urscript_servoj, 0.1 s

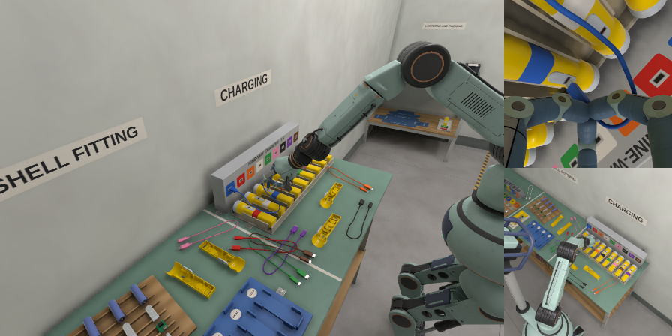R joints -22 41 94 -108 14 116, 648 220 91, 67 7 -74, 73 11 67, 0, tips 0 -6 131, 8 4 132, -8 3 132. Torso joints 268. Base. Camera 198 924 679, 51 -68 -53, -81 -58 -4
servoj([-0.3816, 0.7219, 1.6345, -1.8771, 0.2388, 2.0205])
rq_move(255)
set_thumb([0.000, -0.006, 0.131])
set_index([0.008, 0.004, 0.132])
set_middle([-0.008, 0.003, 0.132])
set_torso([0.268])
set_base([0.000, 0.000, 0.0000])

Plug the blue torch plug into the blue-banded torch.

servoj([-0.3768, 0.7318, 1.6259, -1.8910, 0.2358, 2.0308])
set_thumb([0.000, 0.001, 0.126])
set_index([-0.004, -0.003, 0.122])
set_middle([0.005, -0.003, 0.122])
set_base([0.000, 0.000, -0.0003])
